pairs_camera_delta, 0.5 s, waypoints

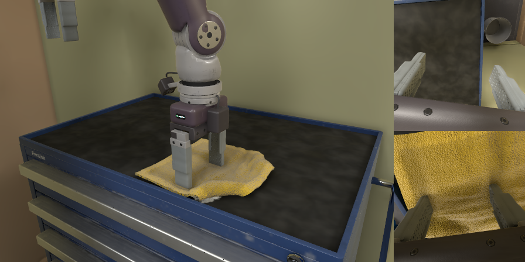R 7 64 544, 2 93 36, 61 -30 74, 84. L -287 -206 665, 1 93 36, -66 -26 70, 94. Camera 274, -1 -93 -36

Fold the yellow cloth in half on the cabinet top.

R: position x=+66 y=+20 z=-42 rotation rx=+0.1 ry=-3.7 rz=-1.3 | L: position x=+3 y=+1 z=+0 rotation rx=+0.0 ry=+0.0 rz=+0.1
